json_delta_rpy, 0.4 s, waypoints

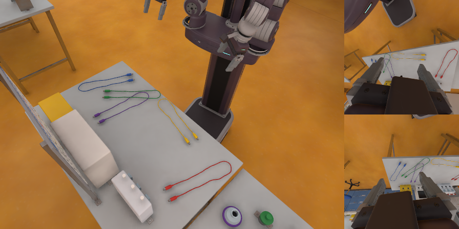R 180 -385 329, 40 -5 -92, 5 100 -4, 94. L 332 129 366, 3 -27 -96, 63 75 -19, 94. Base. Camera 1077 356 966, -50 -33 -80, -57 82 2

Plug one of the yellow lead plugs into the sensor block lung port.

{"right": {"position": {"x": 20.9, "y": -19.9, "z": -34.0}, "rotation": {"roll": -4.5, "pitch": 10.8, "yaw": 22.9}}, "left": {"position": {"x": -0.2, "y": 0.4, "z": -0.2}}}
